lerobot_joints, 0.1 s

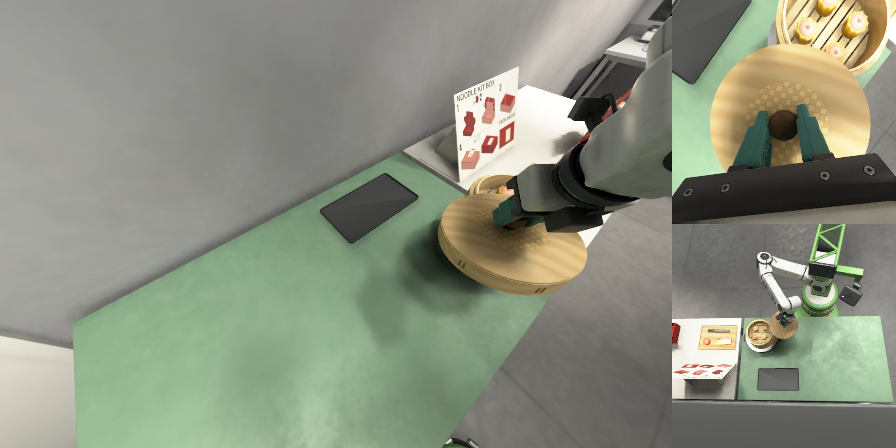R joints 97 101 -81 140 -99 87 73, 604 -186 303, 27 -28 -92, -49 -86 12, 31. Torso joints 462. Base. Head -24 52. Camera 511 164 576, 56 -25 -79, -41 -91 0
{"j1.pos": 97.5, "j2.pos": 101.1, "j3.pos": -80.6, "j4.pos": 140.1, "j5.pos": -98.9, "j6.pos": 87.3, "j7.pos": 72.9, "grip.pos": 33, "t1.pos": 462.4, "forward.pos": 0.0, "left.pos": 0.0, "turn_left.pos": 0.0, "pan.pos": -23.9, "tilt.pos": 52.1}

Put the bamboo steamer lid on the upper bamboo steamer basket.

{"j1.pos": 102.1, "j2.pos": 99.8, "j3.pos": -80.3, "j4.pos": 136.8, "j5.pos": -102.0, "j6.pos": 86.0, "j7.pos": 73.8, "grip.pos": 0, "t1.pos": 462.4, "forward.pos": 0.2, "left.pos": 0.2, "turn_left.pos": 0.0, "pan.pos": -23.7, "tilt.pos": 52.1}
